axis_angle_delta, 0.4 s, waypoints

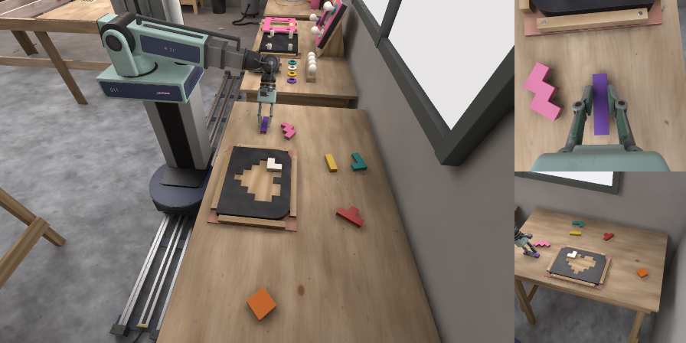R 148 540 28, 54 -2 -84, -4 -100 0, 24. Camera 977 604 642, -67 -8 -74, -11 99 0

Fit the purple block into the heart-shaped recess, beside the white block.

position: 0.1 0.0 1.2; rotation: -0.02 0.11 0.99 0.5; gripper: 1.3
